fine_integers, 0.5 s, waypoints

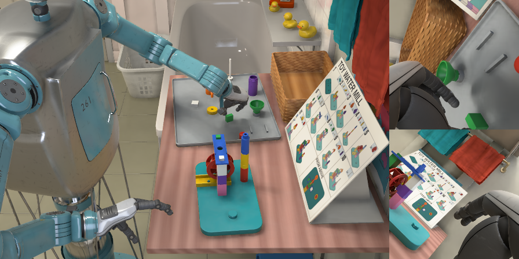R 310 -205 99, 60 30 -74, 66 34 67, 96, tips 15 -12 123, 21 106 124, 4 106 125. L 443 372 56, -25 33 -91, -81 -59 1, 21, tips 15 -22 124, 15 -72 125, 7 -43 74. Base. Camera 578 -925 930, -16 79 -59, 98 18 -4
30961,-20548,9883,13772,22370,8541,9600,1503,-1205,12307,2122,10570,12423,405,10638,12531,44293,37201,5595,-25795,13233,5766,2101,1488,-2166,12431,1536,-7230,12548,657,-4304,7366,0,0,0

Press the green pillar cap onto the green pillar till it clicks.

30992,-20577,9861,13775,22371,8541,9600,1500,-1198,12309,2123,10560,12426,403,10630,12534,43751,37930,2244,-25746,13137,5561,2091,1563,-2173,12432,1529,-7210,12548,656,-4319,7343,16,-4,-1
